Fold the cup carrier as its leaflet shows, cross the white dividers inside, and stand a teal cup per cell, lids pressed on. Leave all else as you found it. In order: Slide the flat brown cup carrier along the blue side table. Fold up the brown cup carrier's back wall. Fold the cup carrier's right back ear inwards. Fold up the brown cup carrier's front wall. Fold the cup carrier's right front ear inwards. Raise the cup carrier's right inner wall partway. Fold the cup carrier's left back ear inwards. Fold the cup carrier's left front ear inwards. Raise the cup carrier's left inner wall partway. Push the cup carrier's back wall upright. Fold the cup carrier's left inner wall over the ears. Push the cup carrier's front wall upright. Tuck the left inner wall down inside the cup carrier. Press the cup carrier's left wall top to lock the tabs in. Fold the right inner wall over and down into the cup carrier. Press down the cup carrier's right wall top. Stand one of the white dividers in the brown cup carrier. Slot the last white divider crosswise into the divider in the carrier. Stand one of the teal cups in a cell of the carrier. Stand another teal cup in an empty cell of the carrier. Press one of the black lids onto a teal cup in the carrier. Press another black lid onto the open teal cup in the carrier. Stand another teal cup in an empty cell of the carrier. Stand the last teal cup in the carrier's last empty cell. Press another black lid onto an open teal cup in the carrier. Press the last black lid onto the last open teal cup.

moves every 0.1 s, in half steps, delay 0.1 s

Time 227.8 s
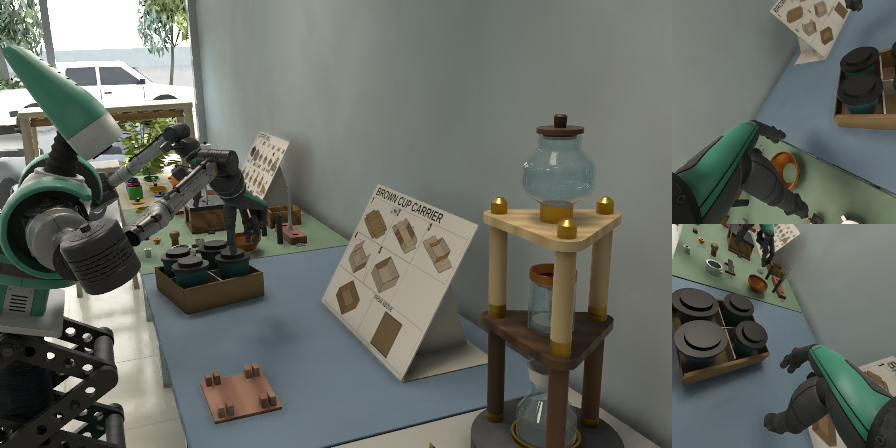C514 R448591587500600501534499594070t515505624i524589625m506589626r491540566l479539559e403568493 L412592700500600500403500526096t515509624i524398626m507397625r490460566l478461559e321587729

hold
hold
hold
hold
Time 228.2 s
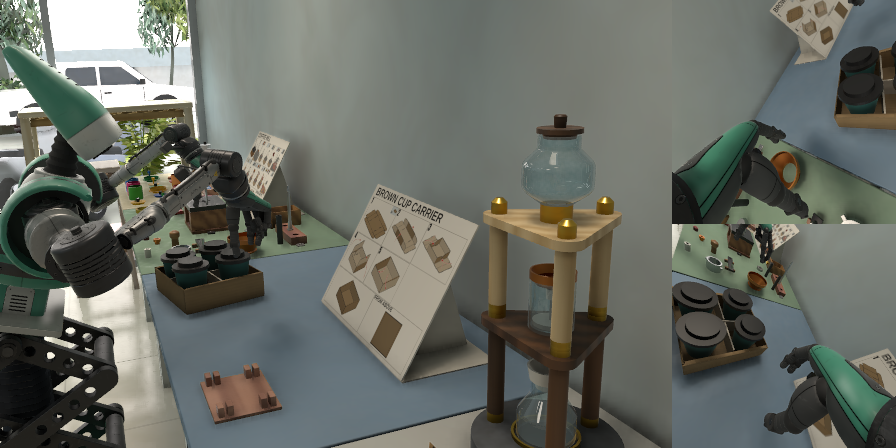C514 R449591587500600501533499594070t515505624i524589625m506589626r491540566l479539559e403567493 L412592701500600500403500526096t515509624i524398626m507397625r490460566l478461559e321587729

hold
hold
hold
hold
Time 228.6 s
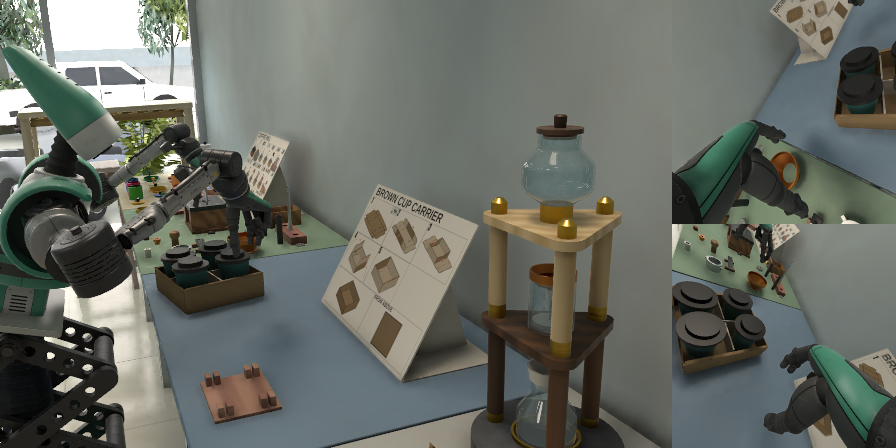C514 R449591587500600500533500594070t515505624i524589625m506589626r491540566l479539559e403567493 L412592701500600500403500526096t515509624i524398626m507397625r490460566l478461559e321587729

hold
hold
hold
hold
